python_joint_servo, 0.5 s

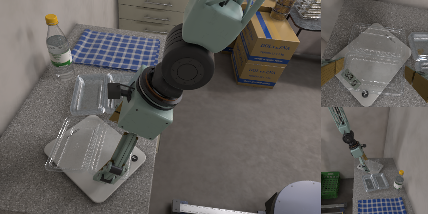R joints -3 54 108 5 -9 -3, 925 49 37, 45 1 -89, 3 -100 0, 164. Torso joints 160. Camera 808 385 575, 0 -68 -73, -99 -9 9
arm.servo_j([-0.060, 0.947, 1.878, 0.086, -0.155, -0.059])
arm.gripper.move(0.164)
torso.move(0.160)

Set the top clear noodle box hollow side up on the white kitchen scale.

arm.gripper.move(0.176)
